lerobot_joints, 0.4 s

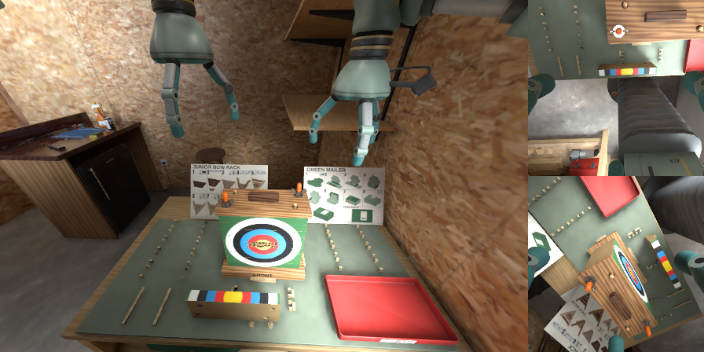R joints 140 24 -113 76 -92 127 65, 476 -156 576, 0 0 -100, -46 89 0, 127, tips 0 -77 147, 60 34 147, -60 35 147. L joints 144 20 -114 67 -96 138 -71, 462 150 630, 0 1 -100, 46 -89 0, 130, tips 0 76 147, 62 -36 147, -61 -35 147. Torso joints 497. Base. Camera 116 3 714, 85 3 -53, 4 -100 0
{"right_j1.pos": 139.7, "right_j2.pos": 23.6, "right_j3.pos": -112.7, "right_j4.pos": 75.8, "right_j5.pos": -92.2, "right_j6.pos": 127.1, "right_j7.pos": 64.7, "right_grip.pos": 90, "right_thumb_x.pos": 0.0, "right_thumb_y.pos": -76.7, "right_thumb_z.pos": 146.9, "right_index_x.pos": 59.7, "right_index_y.pos": 34.4, "right_index_z.pos": 147.0, "right_middle_x.pos": -59.9, "right_middle_y.pos": 34.6, "right_middle_z.pos": 147.0, "left_j1.pos": 144.2, "left_j2.pos": 19.7, "left_j3.pos": -113.7, "left_j4.pos": 67.2, "left_j5.pos": -96.0, "left_j6.pos": 138.4, "left_j7.pos": -71.3, "left_grip.pos": 91, "left_thumb_x.pos": 0.0, "left_thumb_y.pos": 76.4, "left_thumb_z.pos": 146.7, "left_index_x.pos": 62.0, "left_index_y.pos": -35.8, "left_index_z.pos": 147.0, "left_middle_x.pos": -61.4, "left_middle_y.pos": -35.5, "left_middle_z.pos": 147.0, "t1.pos": 496.8, "forward.pos": 0.0, "left.pos": 0.0, "turn_left.pos": 0.0}

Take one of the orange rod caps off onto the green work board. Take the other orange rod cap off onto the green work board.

{"right_j1.pos": 134.4, "right_j2.pos": 21.5, "right_j3.pos": -112.5, "right_j4.pos": 73.2, "right_j5.pos": -92.7, "right_j6.pos": 122.8, "right_j7.pos": 51.8, "right_grip.pos": 68, "right_thumb_x.pos": 0.0, "right_thumb_y.pos": -62.5, "right_thumb_z.pos": 146.9, "right_index_x.pos": 44.8, "right_index_y.pos": 25.6, "right_index_z.pos": 146.8, "right_middle_x.pos": -45.0, "right_middle_y.pos": 25.8, "right_middle_z.pos": 146.9, "left_j1.pos": 137.9, "left_j2.pos": 21.9, "left_j3.pos": -109.5, "left_j4.pos": 72.4, "left_j5.pos": -96.5, "left_j6.pos": 131.4, "left_j7.pos": -47.7, "left_grip.pos": 70, "left_thumb_x.pos": 0.0, "left_thumb_y.pos": 63.1, "left_thumb_z.pos": 147.0, "left_index_x.pos": 46.6, "left_index_y.pos": -27.3, "left_index_z.pos": 146.9, "left_middle_x.pos": -45.5, "left_middle_y.pos": -26.0, "left_middle_z.pos": 146.9, "t1.pos": 496.8, "forward.pos": -0.1, "left.pos": 0.0, "turn_left.pos": 0.0}
